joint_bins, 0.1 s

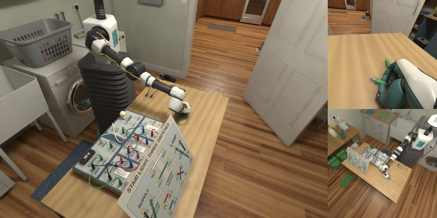R joints 65 20 19 54 -81 -50, 602 -302 -5, -24 37 -90, 83 56 0, 0, tips 18 35 105, 19 57 107, 6 43 67, -9 40 59, -21 40 54. Torso joints 368. Base. Camera 619 -1214 830, -11 73 -67, 99 17 3

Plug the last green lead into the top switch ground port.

130 127 128 124 129 127 0 128 128 128 128 128 128 128 128 128 128 128 128 128 128 128 128 128 128 128
